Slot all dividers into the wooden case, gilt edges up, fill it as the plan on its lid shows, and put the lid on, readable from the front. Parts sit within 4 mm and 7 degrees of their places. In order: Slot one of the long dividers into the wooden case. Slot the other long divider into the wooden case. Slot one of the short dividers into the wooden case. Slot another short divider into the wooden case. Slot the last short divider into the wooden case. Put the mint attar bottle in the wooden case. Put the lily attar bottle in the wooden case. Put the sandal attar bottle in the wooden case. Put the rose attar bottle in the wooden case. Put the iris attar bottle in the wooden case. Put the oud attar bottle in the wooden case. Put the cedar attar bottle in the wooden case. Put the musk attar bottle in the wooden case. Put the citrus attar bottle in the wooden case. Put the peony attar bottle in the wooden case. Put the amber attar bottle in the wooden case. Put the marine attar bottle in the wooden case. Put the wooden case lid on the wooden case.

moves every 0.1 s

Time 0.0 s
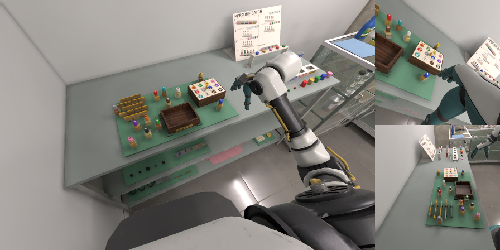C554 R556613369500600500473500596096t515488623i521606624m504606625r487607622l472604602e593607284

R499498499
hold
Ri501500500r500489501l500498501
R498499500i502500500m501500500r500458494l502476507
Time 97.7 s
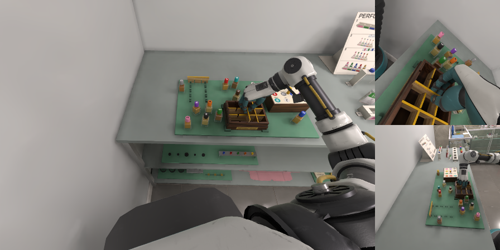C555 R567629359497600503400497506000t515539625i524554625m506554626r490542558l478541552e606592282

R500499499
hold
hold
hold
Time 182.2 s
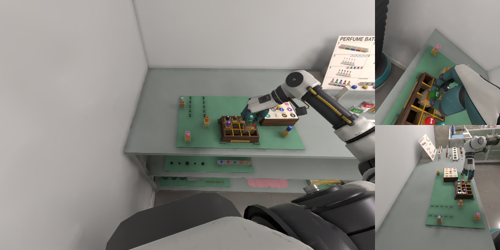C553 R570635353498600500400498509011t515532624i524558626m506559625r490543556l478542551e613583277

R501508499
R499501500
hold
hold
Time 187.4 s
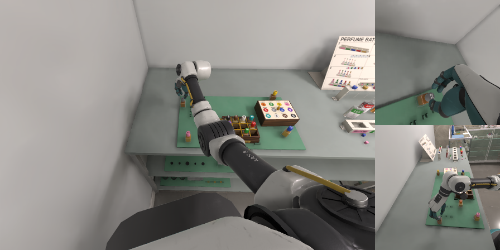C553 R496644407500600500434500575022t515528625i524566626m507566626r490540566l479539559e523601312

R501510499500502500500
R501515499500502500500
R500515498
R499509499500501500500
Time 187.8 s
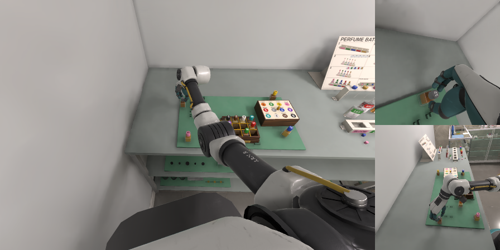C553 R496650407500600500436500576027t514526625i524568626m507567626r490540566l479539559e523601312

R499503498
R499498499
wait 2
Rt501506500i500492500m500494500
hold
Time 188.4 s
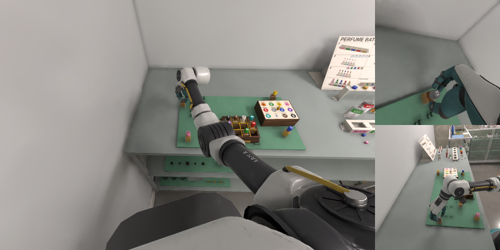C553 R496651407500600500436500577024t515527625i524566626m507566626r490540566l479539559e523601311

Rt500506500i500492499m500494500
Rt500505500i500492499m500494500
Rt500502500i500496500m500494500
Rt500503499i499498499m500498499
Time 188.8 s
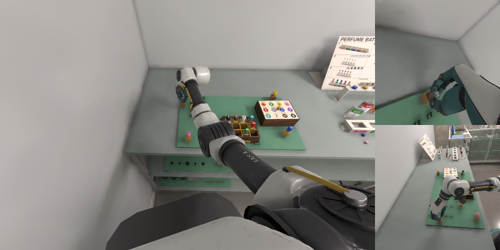C553 R496651407500600500436500577013t515531625i525558626m507559627r490540566l479539559e523601312

Rt501508498i499497499m499498498r500500499l500500499
Rt501513496i499495498m499496497r500500497l500500497
Rl501500497
R500497499i498493498m500494498r500500497
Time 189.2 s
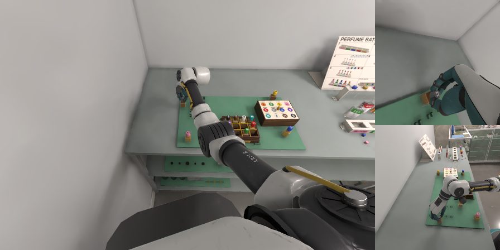C553 R496651407500600500436500577011t515533624i524558626m506559625r490540564l478539557e523601311

R500492499r500500497l501501498
R499483499500501500500t501511497l500500498
R501476497500505500500r500500497l500500498
R505473494500511500500l500500498
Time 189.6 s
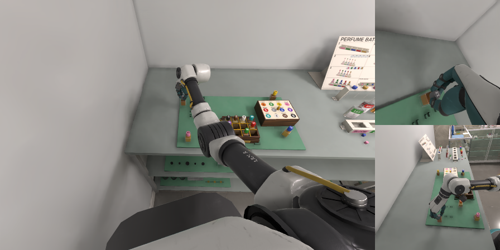C553 R496646407500600500438500578011t515532624i524558626m506559626r490540560l479540554e523602311

R514472489500516500500t501512496i499493497r500501497l500501498
R524471484500519500500t501513496i499492497l500501498
R532472480500521499500
R536476478500521499500r499501499l500501499
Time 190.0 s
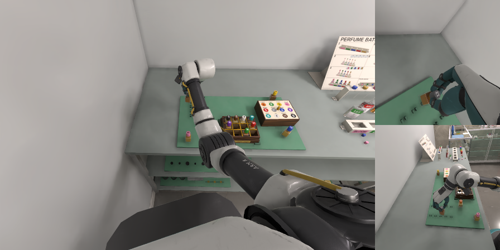C553 R505636402500600500458500591011t515533624i524558626m506559626r491541557l479541552e524609305

R538480476500521499500
R540483476500521500500
R540485476500521500500r500501499
R541487475500521499500
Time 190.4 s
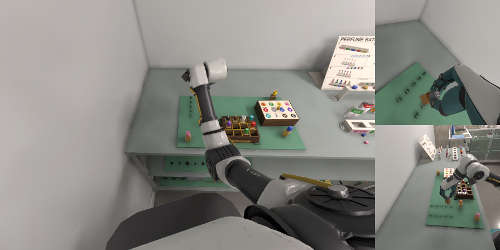C553 R520629393500600501486499599011t515533624i524558626m506559626r490542556l478542551e530616299

R541489474500521499500
R541490475500521499500
R541492475500521500500
R541493475500521500500
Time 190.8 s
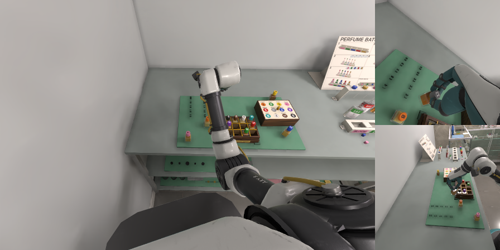C553 R536626384500600501515499599011t515533624i524558626m506559626r490542556l478542551e538622293

R541495475500520499500
R541496475500520499500
R541498475500520499500
R540500475500521500500
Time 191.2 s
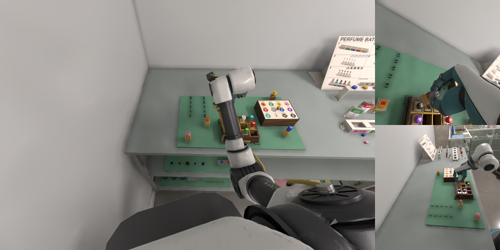C553 R552625374501600501541498591011t515533624i524558626m506559626r490542556l478542551e550625287

R539504475500521500500
R539509476500521500500
R532514480500520499500
R523518485500519499500
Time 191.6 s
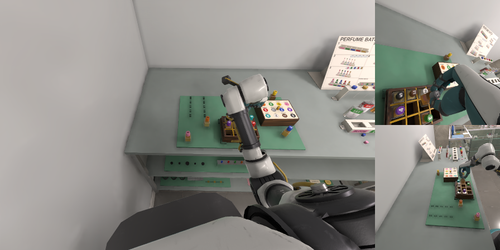C553 R567629365501600501565498576011t515533624i524558626m506559626r490542556l478542551e564625280

R513519491500515500500
R505519496500509500500
R500514499500504500500
R499508499
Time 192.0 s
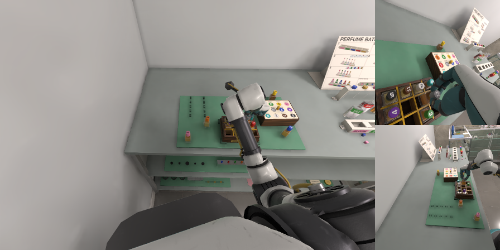C553 R571637363501600501576498565011t515533624i524558626m506559626r490542556l478542551e564627276

hold
R499498500500500499500
hold
hold
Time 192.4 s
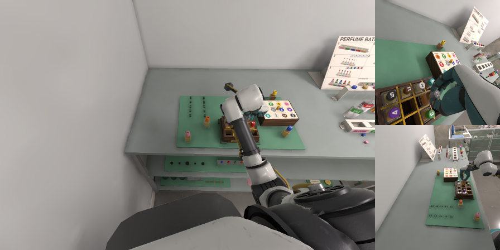C553 R571637363502600501576498565011t515533624i524558626m506559626r490542556l478542551e563627276

R498500499499501499500
R497503500498502499500
R497507500498502499500
R498510500
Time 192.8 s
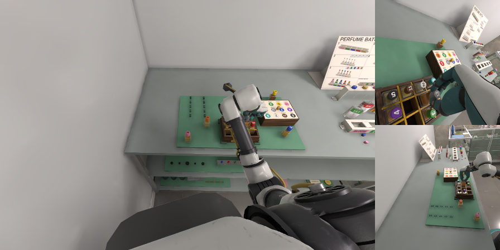C553 R570639363503600499577498564011t515533624i524558626m506559626r490542556l478542551e561627277

R499508499
hold
hold
hold
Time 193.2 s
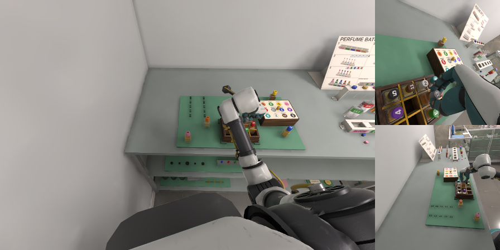C553 R571641363503600499577498563011t515533624i524558626m506559626r490542556l478542551e561628276

R499506499
R499515499
R499519499
R499516500
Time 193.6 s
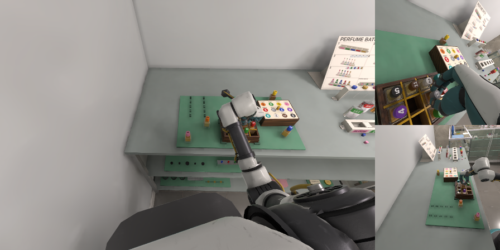C553 R570647363503600499577498563011t515533624i524558626m506559626r490542556l478542551e560629274

R499509499
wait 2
R499498500
hold
Rt501506499i499496499m500497499
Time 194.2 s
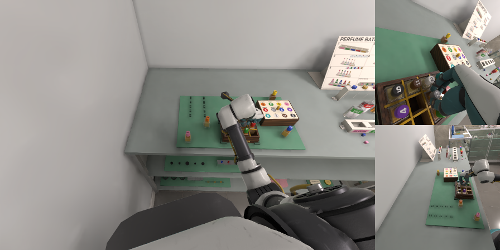C553 R570649363503600499577498563011t515533624i524558626m506559626r490542556l478542551e560629273

Rt501500500i500499500m500499500
Rt500498500i500502500m500502500
Rt500496500i500504500m500504500
Rt500495499i500508499m500507499r500499502l500499501
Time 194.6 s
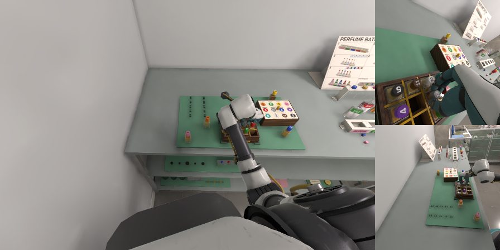C553 R570649363503600499577498563018t515529625i524561626m506562626r490542556l478542551e560629273

Rt500497499i499507499m500505499r500497503l500499504
Rt501500500i499504500m500502500r500499506l500499503
Rt500501500r500499504l501499505
R499493499i500499500r500500503l501499504
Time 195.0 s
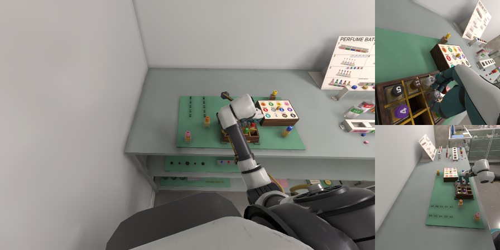C553 R570649363503600499577498563023t515528624i524566626m506566626r490540562l478540556e560629273

R499485499t500501500r500500502l501499504
R500476499501500501500r500500502l500500502
R500472499501500502500r500500502l500500501
R500477499501500502500r500500502
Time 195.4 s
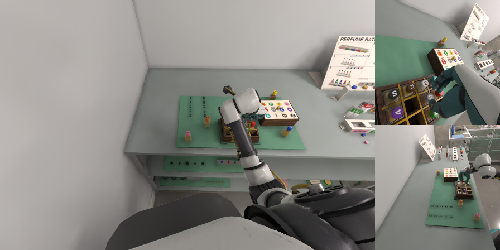C553 R571640363501600500577499563022t515528624i524565625m506565626r490540564l478539559e562628275

R499487499r500500502
hold
hold
hold
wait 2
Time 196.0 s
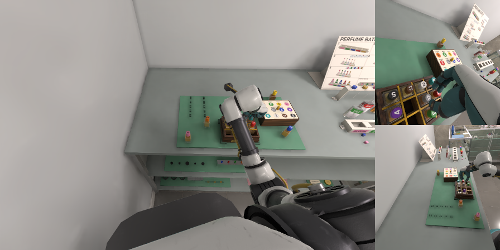C553 R571639363501600500577499563022t515528624i524565625m506565626r490540566l479539559e563627276

B498497504
B494493510
B489487517
B485482523
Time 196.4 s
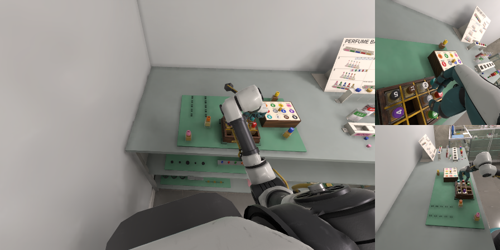C553 R572639363501600500577499563022t515528624i524565625m506565626r490540566l479539559e564627276

B482476530
B479472535
B476469539
B475467542
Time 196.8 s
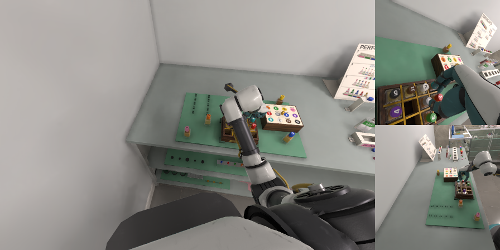C553 R571639363501600500577499563022t515528624i524565625m506565626r490540566l479539559e562627276

B474466543
B473465545
B474465544
B475467542
